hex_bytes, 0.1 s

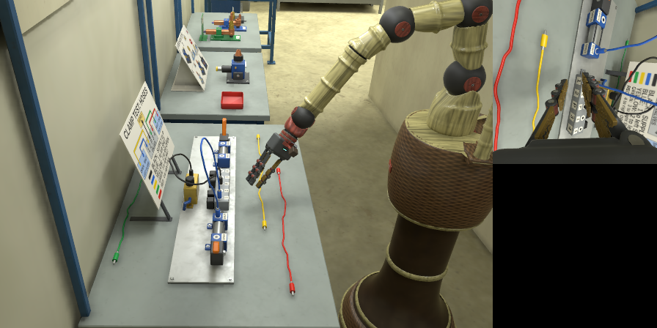R 59 899 1290, -56 77 -30, -74 -63 -23, 30. Base. Camera 1880, 1 54 84, 100 -3 0

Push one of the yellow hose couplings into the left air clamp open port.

8397F37EA896819646C4F800800800
